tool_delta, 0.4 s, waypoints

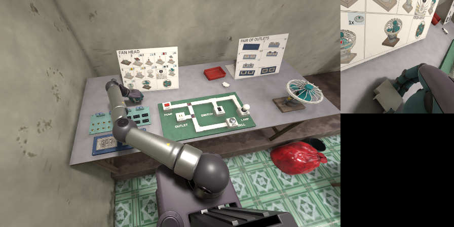R -243 769 621, 0 100 0, 85 0 53, 30, tips 15 24 124, 23 72 125, 7 66 125, -9 40 61, -21 40 55. Base. Camera 1607, 0 84 55, 100 0 0

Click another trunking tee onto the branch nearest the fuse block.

R465547449504501475486t501513497i500494499m499493498r499501496l500501497 B500500500
